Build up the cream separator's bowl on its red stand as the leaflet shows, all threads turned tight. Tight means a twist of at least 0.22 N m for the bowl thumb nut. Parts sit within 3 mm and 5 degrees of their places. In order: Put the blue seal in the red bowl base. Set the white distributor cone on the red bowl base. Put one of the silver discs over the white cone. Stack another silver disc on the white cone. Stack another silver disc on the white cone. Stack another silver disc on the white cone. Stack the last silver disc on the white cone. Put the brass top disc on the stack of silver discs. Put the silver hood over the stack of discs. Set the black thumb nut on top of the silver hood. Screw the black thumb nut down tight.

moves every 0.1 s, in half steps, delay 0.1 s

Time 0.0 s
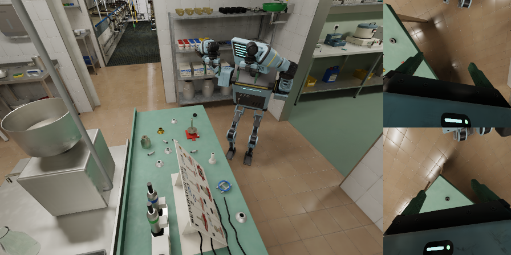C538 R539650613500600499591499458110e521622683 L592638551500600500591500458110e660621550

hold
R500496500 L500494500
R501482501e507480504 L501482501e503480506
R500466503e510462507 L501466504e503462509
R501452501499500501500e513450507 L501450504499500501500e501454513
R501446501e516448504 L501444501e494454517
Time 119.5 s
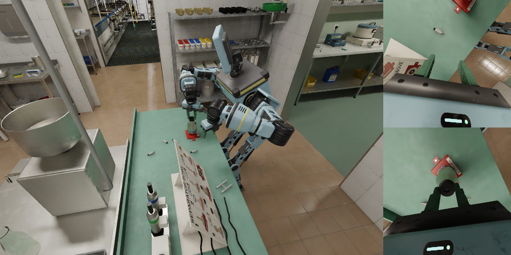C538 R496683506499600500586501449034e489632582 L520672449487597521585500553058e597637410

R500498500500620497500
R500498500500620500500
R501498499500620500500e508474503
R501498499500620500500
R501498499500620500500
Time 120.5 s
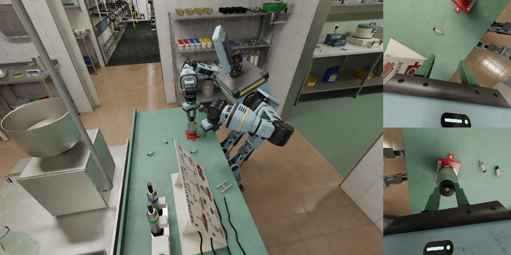C538 R496683506499600500410499457034e494621582 L520672449487597521585500553058e597638410

hold
hold
R501498499500500497512
hold
hold
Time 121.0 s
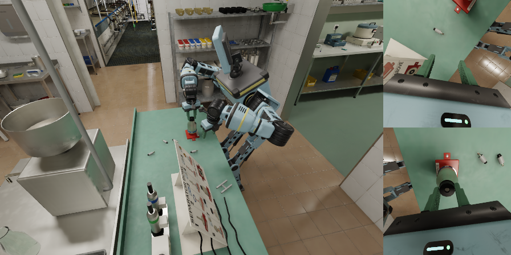C538 R496683506500600500408500461046e494621582 L520672449487597521585500553058e597638410

hold
R500502500500474500500e500500500
R500500500500430500500
R500500500499398501500
R499502501499388501500e489524503
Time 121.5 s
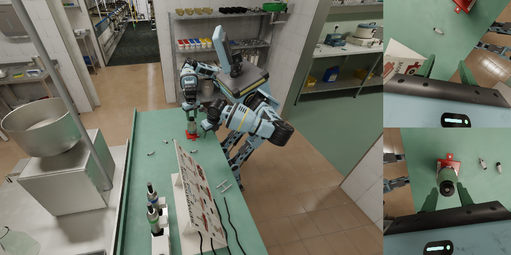C538 R496683506500600500433500426046e493623582 L520672448487597521585500553058e597638410

R499500501500386500500
R500500500500386500500
R500500500499388499500e493518501
R500500500500386500500
R500500500499386501500
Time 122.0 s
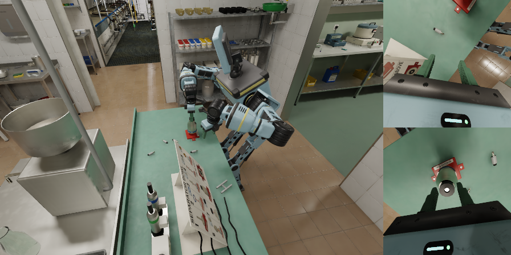C538 R496683506500600500520500402046e490629583 L520672448487597521585500553058e597638410

R500500500499386501500e493522499
R500500500500388500500
R500500500500388500500e497512497
R500500500499388499500
R500500500499386499500
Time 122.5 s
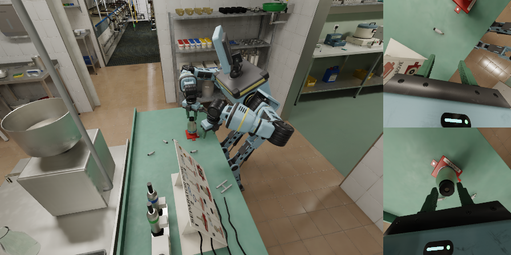C538 R496683506500600500595500469046e489634582 L520672449487597521585500553058e597637410

R500502500500386500500e496514499
R500500500499386501500
R500498500499386501500
R500500500499388501500e499510496
R500502500500388500500
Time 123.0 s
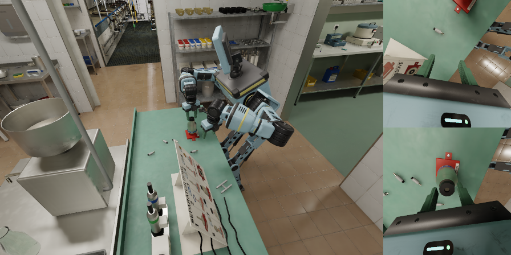C538 R496683506500600500567500574046e488638582 L520672449487597521585500553058e597638410

R500500500500388500500
R500500500500412500460
R500500500500456500460
R500500500500488500460
hold
